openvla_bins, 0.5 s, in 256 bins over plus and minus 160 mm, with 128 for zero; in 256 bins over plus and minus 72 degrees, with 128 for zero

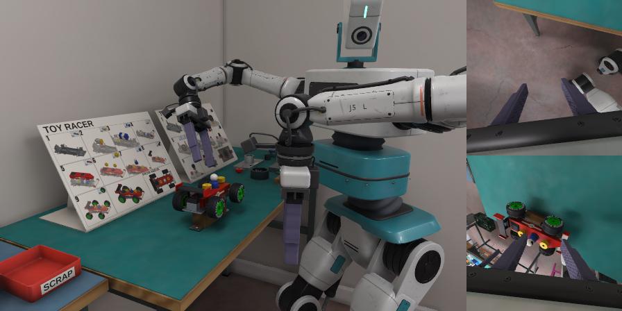R -87 14 1027, 26 91 -33, 41 20 89, 73. L 109 175 665, -1 97 22, 11 -22 97, 73. Base. Camera 392, 1 -97 -22

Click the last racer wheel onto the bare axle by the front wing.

166 92 88 168 133 130 145 128 128 128 128 128 128 145 128 128 128
